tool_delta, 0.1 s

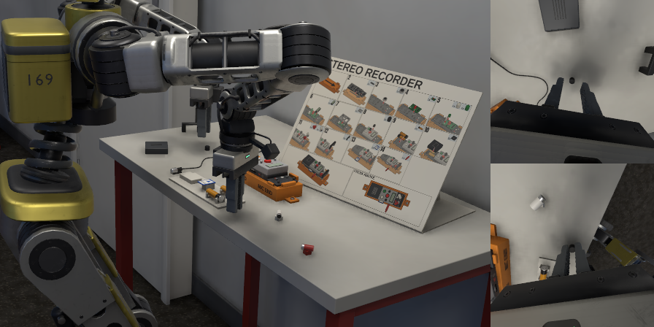R 3 588 1435, 0 100 0, -45 0 -90, 12. L -79 562 1853, 0 100 0, 20 0 98, 33. Base. Camera 615, 1 33 94, 100 -4 0

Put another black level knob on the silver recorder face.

R500496480500500492495 B500500500
